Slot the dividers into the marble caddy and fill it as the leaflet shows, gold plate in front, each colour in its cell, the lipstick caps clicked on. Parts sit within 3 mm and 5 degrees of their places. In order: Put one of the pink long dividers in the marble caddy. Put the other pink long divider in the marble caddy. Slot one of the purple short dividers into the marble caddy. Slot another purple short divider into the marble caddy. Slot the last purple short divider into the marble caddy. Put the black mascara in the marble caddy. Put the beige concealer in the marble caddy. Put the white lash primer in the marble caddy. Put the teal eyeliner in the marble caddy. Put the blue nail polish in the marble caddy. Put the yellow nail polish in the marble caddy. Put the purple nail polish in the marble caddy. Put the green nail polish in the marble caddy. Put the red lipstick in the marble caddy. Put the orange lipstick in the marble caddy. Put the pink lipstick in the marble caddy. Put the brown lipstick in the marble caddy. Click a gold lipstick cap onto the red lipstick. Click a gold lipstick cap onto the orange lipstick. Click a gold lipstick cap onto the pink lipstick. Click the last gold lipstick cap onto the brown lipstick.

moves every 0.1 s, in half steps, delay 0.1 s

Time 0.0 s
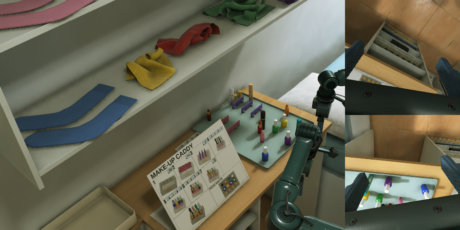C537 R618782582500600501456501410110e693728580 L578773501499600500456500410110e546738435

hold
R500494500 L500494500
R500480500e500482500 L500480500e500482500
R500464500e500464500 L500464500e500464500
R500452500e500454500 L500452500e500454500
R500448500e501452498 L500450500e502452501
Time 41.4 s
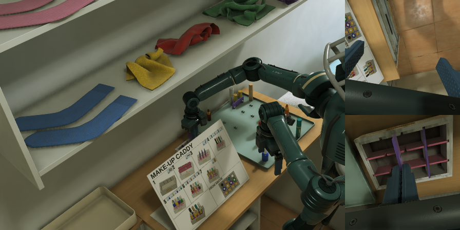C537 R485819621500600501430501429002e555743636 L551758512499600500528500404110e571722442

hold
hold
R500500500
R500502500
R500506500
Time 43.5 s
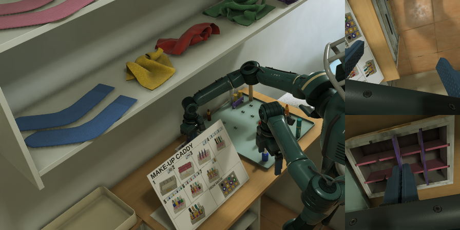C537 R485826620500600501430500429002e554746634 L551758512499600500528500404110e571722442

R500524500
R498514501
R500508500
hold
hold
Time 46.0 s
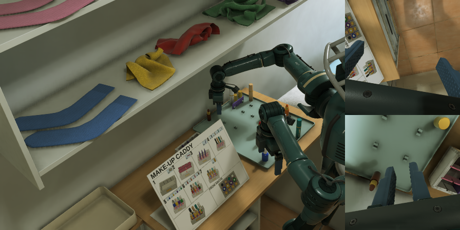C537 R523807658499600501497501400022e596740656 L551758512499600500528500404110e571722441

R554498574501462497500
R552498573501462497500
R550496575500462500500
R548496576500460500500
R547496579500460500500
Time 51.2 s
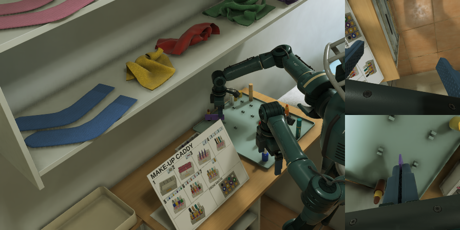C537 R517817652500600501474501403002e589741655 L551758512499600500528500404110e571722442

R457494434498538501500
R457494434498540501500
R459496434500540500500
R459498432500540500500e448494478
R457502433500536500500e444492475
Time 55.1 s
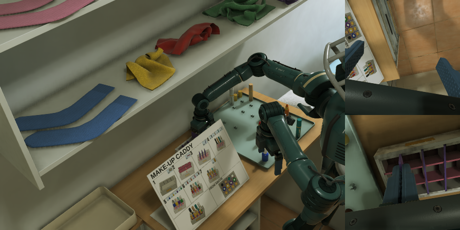C537 R497821621500600500430500429002e564740643 L551758512499600500528500404110e571722441

R497504499
hold
R500502500
R503500501
R503502501
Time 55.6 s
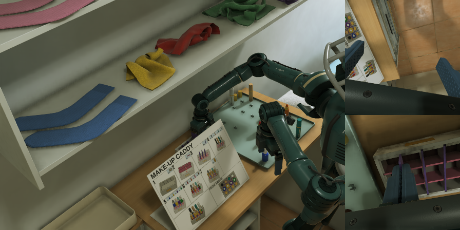C537 R497822621500600500430500429002e563741643 L551758512499600500528500404110e571722441

R500502500
hold
hold
R500514500
R500528500
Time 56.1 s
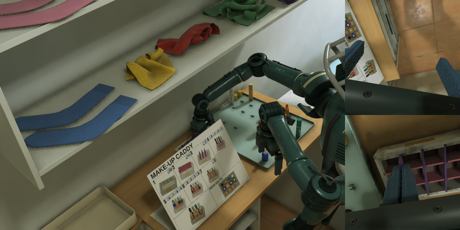C537 R497823621500600501430500429002e563741642 L551758512499600500528500404110e571722441

R500534500
R500530500
R500522500
R500516500
hold
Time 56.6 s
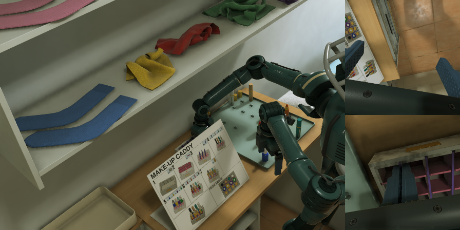C537 R496830621500600501430500429002e561743641 L551758512499600500528500404110e571722441

hold
hold
R500500500500500500512
hold
hold
hold
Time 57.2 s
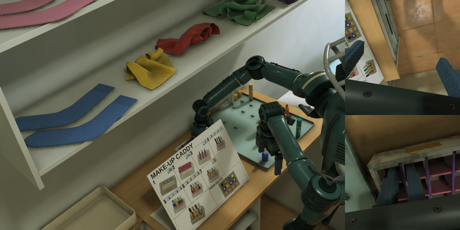C537 R496830621500600501430500429014e561743641 L551758512499600500528500404110e571722441

R500490500
R502468499
R513444506
R535426515
R559426523
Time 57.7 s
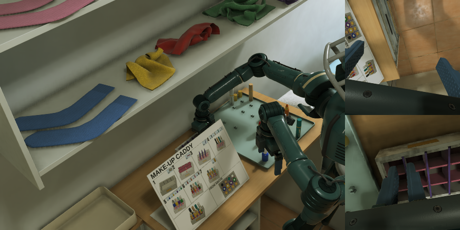C537 R500819622500600501430500429014e567740645 L551758512499600500528500404110e571722441

R581442531
R594460538500500500526
R601474540
R603480540e612514528
R604486541501500497500e613520519
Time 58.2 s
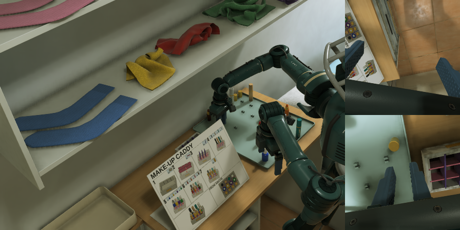C537 R524808632499600501430500429032e595741656 L551758512499600500528500404110e571722441

R604488541
R604488541
R606488541
R604488541e615508482
R601494540e611512473
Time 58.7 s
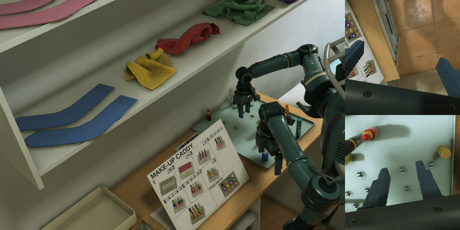C537 R552805642500600501430500429040e626744656 L551758512499600500528500404110e571722441

R598500537
R581510531
R554518521
R527518511
R508510504
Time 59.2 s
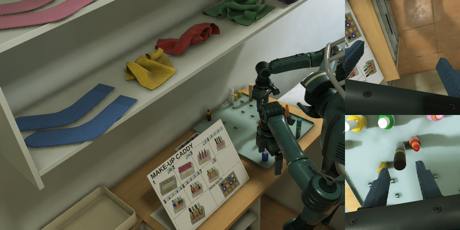C537 R570807649500600501430500429040e645744649 L551758512499600500528500404110e571722441

hold
R500500500
hold
R501510502
R501528502e500510500
R499538503e496512501
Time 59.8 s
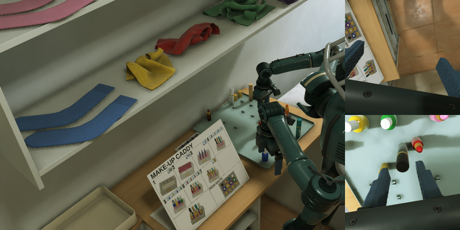C537 R571809650500600501430501429040e645745649 L551758512499600500528500404110e571722441

R498536501e496512501
R500526500
hold
hold
R500500500500500500460
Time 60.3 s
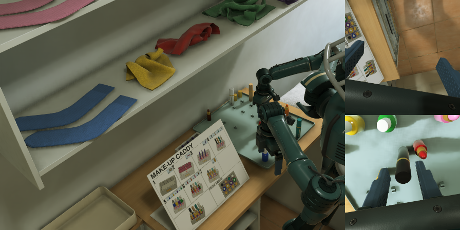C537 R571816650500600501430501429040e644746649 L551758512499600500528500404110e571722441

hold
R500500500
hold
hold
hold
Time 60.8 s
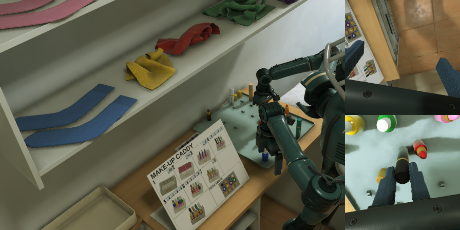C537 R571816650500600501430501429020e644746649 L551758512499600500528500404110e571722441

R500496500
R500480500
R500458500
R500432500
R497416499e502490499
R483422493
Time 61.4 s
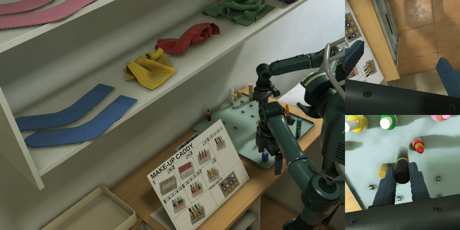C537 R570803650500600501430501429020e645743649 L551758512499600500528500404110e571722441

R464442488
R437470478
R415492471e412498534
R401502467e396504531
R399504466
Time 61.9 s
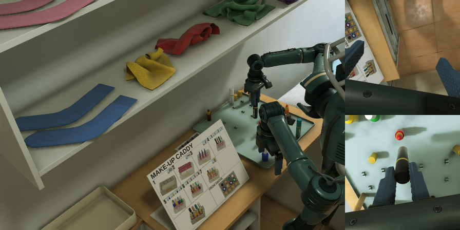C537 R555795645501600501430501429020e626742656 L551758512499600500528500404110e571722441

R399504466
R401506465
R401504465
R401504465
R399504466
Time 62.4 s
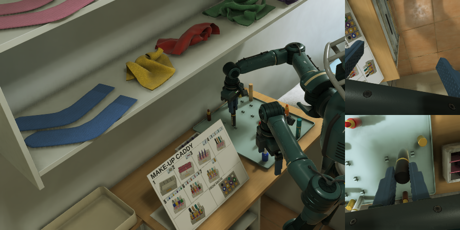C537 R526796635501600501430501429020e597739657 L551758512499600500528500404110e571722441

R399504466
R398504464
R401504465
R401504465
R401504465
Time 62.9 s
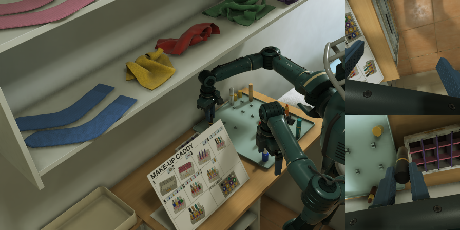C537 R498797626501600501430501429020e570738647 L551758512499600500528500404110e571722441

R399506466e411496436 Le501500502
R399506468e414494427
R406508470
R420518473
R448528485
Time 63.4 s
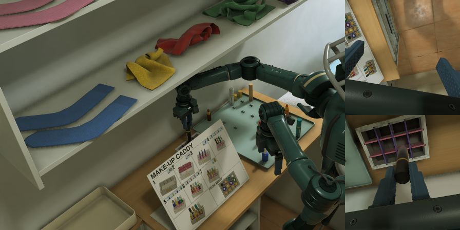C537 R474800617501600501430501429020e547739627 L551758512499600500528500404110e572722441

R473530495
R490520501
hold
hold
hold
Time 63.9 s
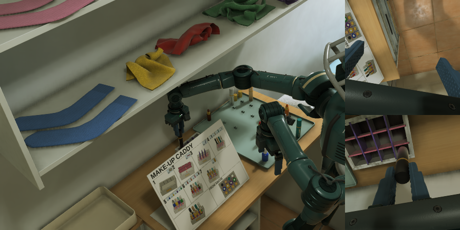C537 R470804616500600501430501429020e544741622 L551758512499600500528500404110e572722441

hold
R503506501
R503514501
R501520502
R500524500
R500532500
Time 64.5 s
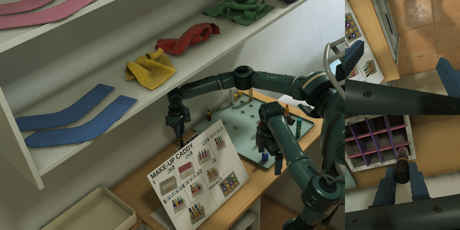C537 R470808616500600501430501429020e544743622 L551758512499600500528500404110e572722441

R500536500
R500530500
R500518500
R500508500
hold
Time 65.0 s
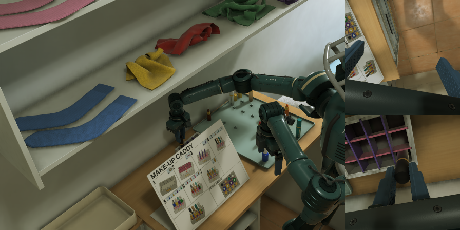C537 R470814616500600501430501429020e544746621 L551758512499600500528500404110e572722441

hold
R500502500500500500511
hold
hold
hold
R500496500
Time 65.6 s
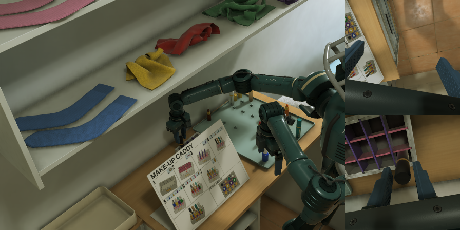C537 R470815616500600502430501429031e544746621 L551758512499600500528500404110e572722441

R498478501
R501458502
R512448510
R526450525500502500509e525470540
R547468549499504498500
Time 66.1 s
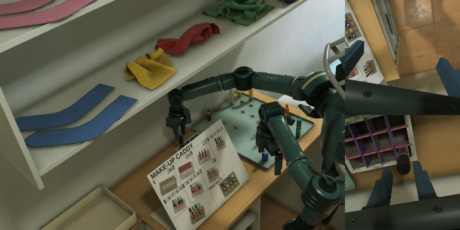C537 R472806618500600501430501429031e547741626 L551758512499600500528500404110e572722441

R566486566499508498500
R576496577500508500500
R577498579500508500500
R577500579500508500500
R578500576500508500500
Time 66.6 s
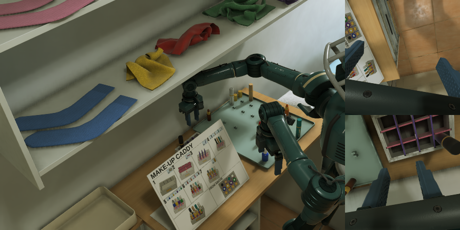C537 R492803638500600502425501434040e566740645 L551758512499600500528500404110e572722441

R579500578499508498500
R579500578499510498500
R576500577500510500500
R576500577500508500500
R577498579500508500500
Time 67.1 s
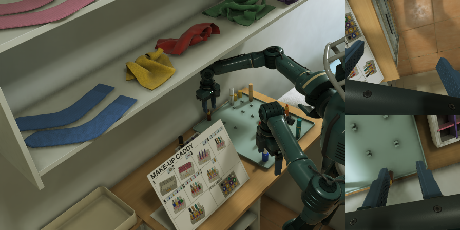C537 R511803657500600501420501440040e588739655 L551758512499600500528500404110e572722441

R579500578500508500500e572504517 Le500500500
R578500576500508500500e568508512
R576500577500508500500
R577500579500510500500
R577500579500510500500
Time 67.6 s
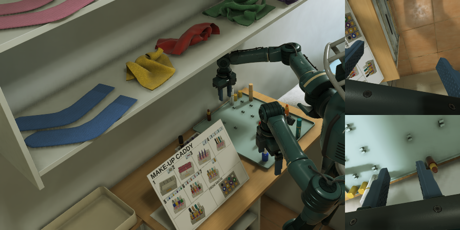C537 R532803677500600501416500446040e606740658 L551758512499600500528500404110e572722441

R577498579500508500500
R577498579500508500500e542504498
R578500576500508500500e536504500
R578502576500508500500e527502499
R572506572502508499500e519504500
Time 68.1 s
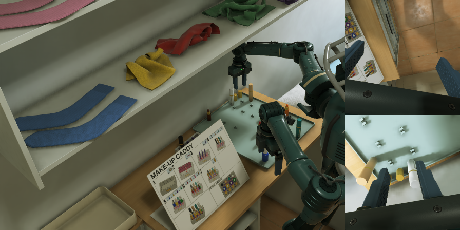C537 R555803700499600500411500454040e617740657 L551758512499600500528500404110e572722441

R563512563502508499500
R541524543
R521530522
R505520507
R501506502
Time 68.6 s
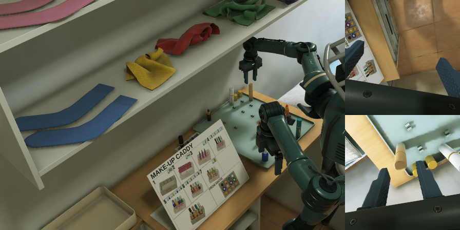C537 R565808710500600501410500457040e618742657 L551758512499600500528500404110e572722441

hold
hold
R503518501
R503536501499500498500
R501540502
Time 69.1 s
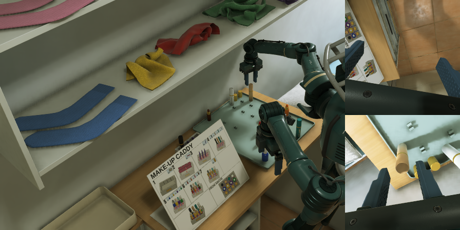C537 R566813710501600501410501457040e617742657 L551758512499600500528500404110e572722442

R500532500
R500518500
hold
hold
R500498500500500500460
hold
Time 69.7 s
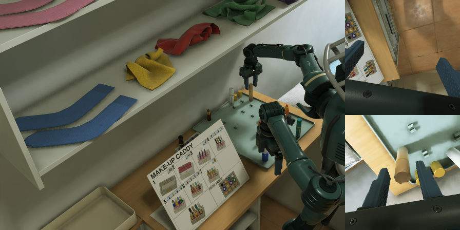C537 R566816710501600501410501457039e616744657 L551758512499600500528500404110e572722442

hold
hold
hold
hold
R500498500
R496486495
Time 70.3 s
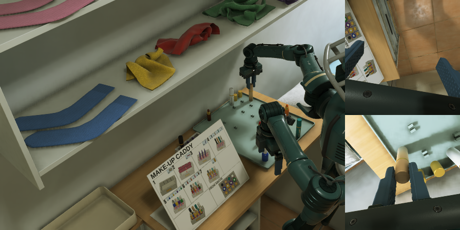C537 R566816710501600501410501457020e616744657 L551758512499600500528500404110e572722442

R487472488
R467466467500504500500
R450468448500506500500
R436476434500510500500
R428484428498514501500
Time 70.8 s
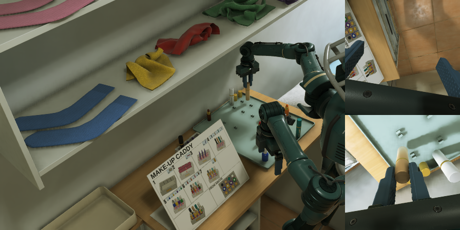C537 R557809702501600501408501460020e616741657 L551758512499600500528500404110e572722442

R424488425498516501500e469502503 Le499500498
R426490424498516501500e465504502
R424490425500516500500e458500500
R427492426500516500500
R425490427500516500500
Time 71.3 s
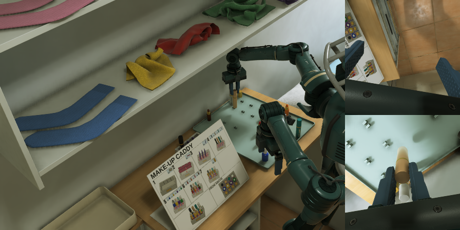C537 R537806682500600501404501474020e606740657 L551758512499600500528500404110e571722441

R427492426498518501500
R426492424498518501500
R427492426500516500500
R425490427500516500500
R425490427501516502500
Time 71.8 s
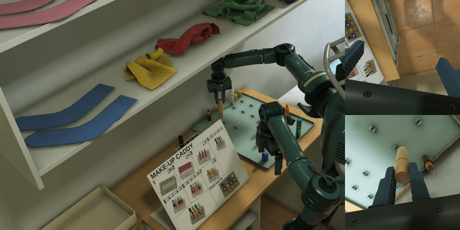C537 R517803663501600501401501489020e589739655 L551758512499600500528500404110e571722441

R425492427501516502500
R427492426500516500500
R426492424500516500500
R426492424500516500500
R425494427500516500500e424494453 Le500502500
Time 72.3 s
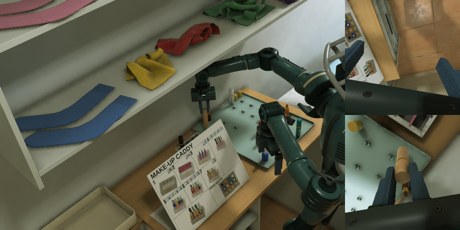C537 R497801643500600501400500505020e569739647 L551758512499600500528500404110e571722441

R425496427499516503500e426492448
R428500430499514503500
R437508436500510500500
R454516455
R473522473
